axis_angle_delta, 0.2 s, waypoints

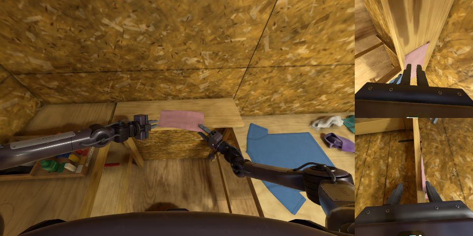R 566 -133 975, 74 67 -4, 3 3 100, 54. L 555 115 1052, 62 -54 -57, 67 -1 74, 13. Base. Head 0 52. Camera 131 0 1636, 62 0 -79, 0 -100 0

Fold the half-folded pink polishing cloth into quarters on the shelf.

right position: -0.5 -0.1 -0.2; rotation: -0.58 0.73 0.36 0.3; gripper: 5.4
left position: 0.0 0.0 0.0; rotation: 0.45 -0.89 -0.10 0.1
base: 0.0 0.0 0.0
head: -0.1 0.0
